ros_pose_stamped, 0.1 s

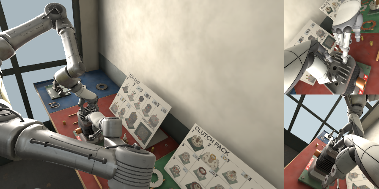R 430 -81 1024, 0 34 -94, 0 94 34, 74, tips 9 -10 133, 16 113 134, 7 47 81, -11 43 71. L 458 10 1048, 0 0 -100, -81 58 0, 26, tips 14 -22 134, 17 -78 135, 7 -48 68, -11 -47 60. Base. Camera 155 -748 1757, 53 62 -58, 80 -59 11
right_pose: {position: {x: 0.4302, y: -0.0806, z: 1.0236}, orientation: {x: 0.001, y: -0.985, z: -0.174, w: 0.002}}
right_gripper: {position: 0.0740}
right_thumb: {thumb_x: 0.0087, thumb_y: -0.0103, thumb_z: 0.1329}
right_index: {index_x: 0.0164, index_y: 0.1126, index_z: 0.1338}
right_middle: {middle_x: 0.0069, middle_y: 0.0472, middle_z: 0.0805}
right_ring: {ring_x: -0.0105, ring_y: 0.0432, ring_z: 0.0710}
left_pose: {position: {x: 0.4577, y: 0.0104, z: 1.0484}, orientation: {x: 0.457, y: -0.889, z: -0.001, w: 0.001}}
left_gripper: {position: 0.0256}
left_thumb: {thumb_x: 0.0138, thumb_y: -0.0215, thumb_z: 0.1341}
left_index: {index_x: 0.0166, index_y: -0.0783, index_z: 0.1352}
left_middle: {middle_x: 0.0067, middle_y: -0.0484, middle_z: 0.0678}
left_ring: {ring_x: -0.0107, ring_y: -0.0468, ring_z: 0.0602}
base: {forward: 0.0000, left: 0.0000, turn_left: 0.000}

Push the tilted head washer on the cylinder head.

right_pose: {position: {x: 0.4306, y: -0.0815, z: 1.0218}, orientation: {x: 0.001, y: -0.985, z: -0.174, w: 0.001}}
right_gripper: {position: 0.0747}
right_thumb: {thumb_x: 0.0091, thumb_y: -0.0106, thumb_z: 0.1333}
right_middle: {middle_x: 0.0062, middle_y: 0.0471, middle_z: 0.0807}
right_ring: {ring_x: -0.0106, ring_y: 0.0433, ring_z: 0.0708}
left_pose: {position: {x: 0.4576, y: 0.0103, z: 1.0502}, orientation: {x: 0.457, y: -0.889, z: -0.001, w: 0.001}}
left_gripper: {position: 0.0102}
left_thumb: {thumb_x: 0.0148, thumb_y: -0.0447, thumb_z: 0.1280}
left_index: {index_x: 0.0192, index_y: -0.0549, index_z: 0.1283}
left_middle: {middle_x: 0.0067, middle_y: -0.0480, middle_z: 0.0682}
left_ring: {ring_x: -0.0107, ring_y: -0.0462, ring_z: 0.0603}
